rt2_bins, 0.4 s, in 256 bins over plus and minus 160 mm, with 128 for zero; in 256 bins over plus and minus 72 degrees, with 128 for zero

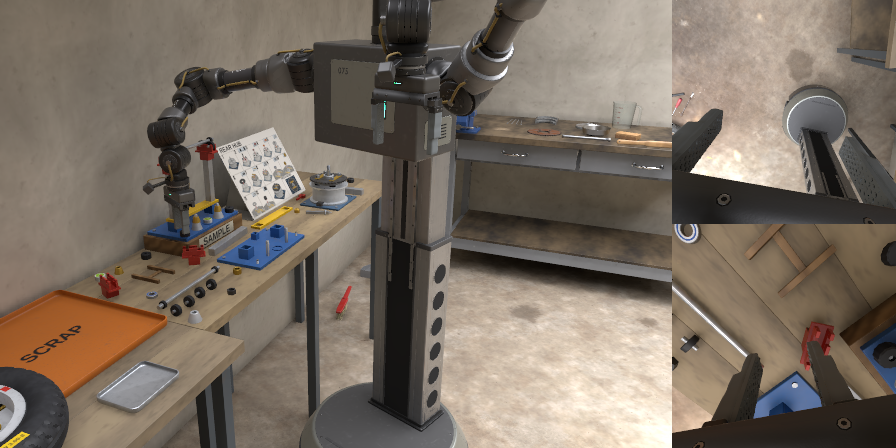R 398 -473 144, 0 0 -100, -15 -99 0, 43. L 448 373 540, 0 0 -100, 0 -100 0, 110. Base. Camera 1314 1018 785, -68 -64 -35, -68 73 0

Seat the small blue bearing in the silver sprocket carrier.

0 157 142 121 128 128 128 155 128 128 128 128 128 128 0 128 128 128
